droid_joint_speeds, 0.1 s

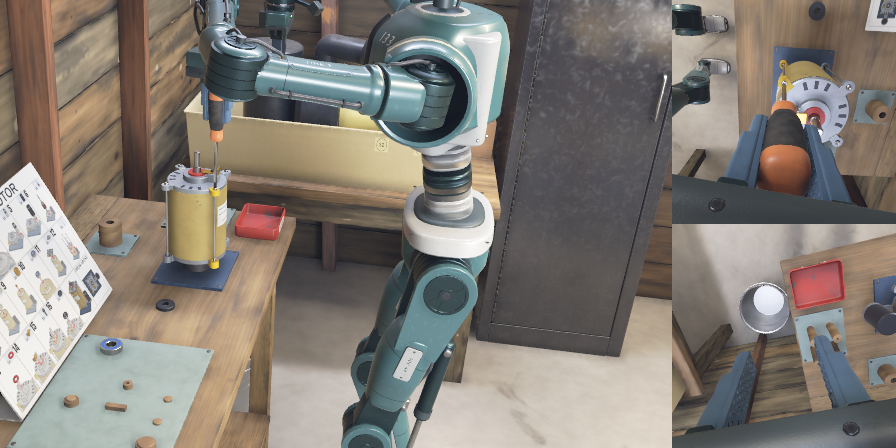R joints 119 69 -105 118 104 -97 48, 375 -305 384, -1 -1 -100, -1 100 -1, 50. L joints 99 24 -87 99 99 -95 -24, 432 52 369, 1 0 -100, 99 -16 1, 29. Torso joints 485. Base. Camera 67 1611 921, 7 -90 -43, -99 -11 7

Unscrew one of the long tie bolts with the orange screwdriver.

[0.00, -0.01, 0.00, -0.01, 0.01, 0.00, 0.00, 0.55, 0.09, -0.04, -0.10, -0.07, 0.07, 0.01, 2.07, 0.99, -0.003, 0.000, 0.000, 0.00]
